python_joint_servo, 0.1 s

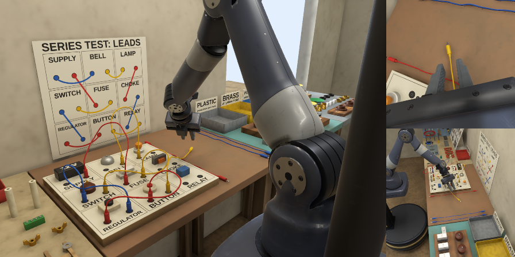R joints 9 43 92 -61 32 -83, 575 -190 89, 35 -53 -78, -83 -55 0, 24. Torso joints 476. Base. Camera -123 463 467, 67 -65 -34, -70 -72 0
arm.servo_j([0.165, 0.743, 1.604, -1.072, 0.554, -1.447])
arm.gripper.move(0.024)
torso.move(0.476)
base.move(0.000, 0.000, 0.000)

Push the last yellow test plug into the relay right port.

arm.servo_j([0.167, 0.754, 1.599, -1.088, 0.550, -1.432])
